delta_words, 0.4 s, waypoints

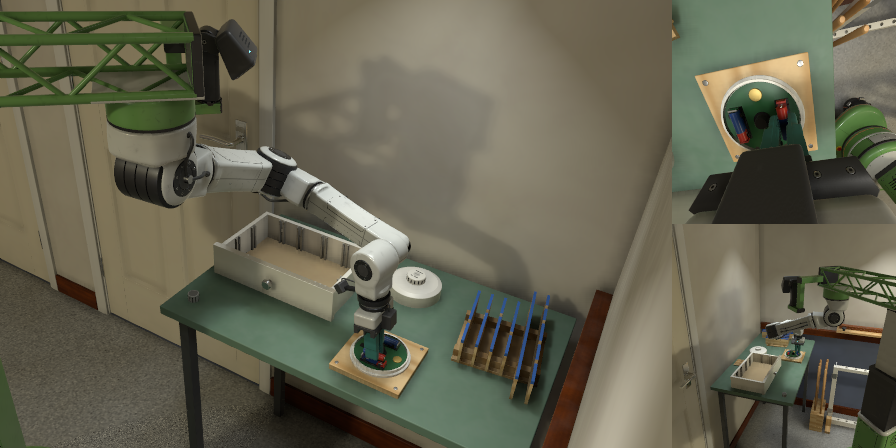R 143 948 1029, 10 99 -6, -49 0 -87, 12. Base. Camera 1826, 3 52 85, 100 -6 0

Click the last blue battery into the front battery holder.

R right 1 down 9 close 12 B500500500
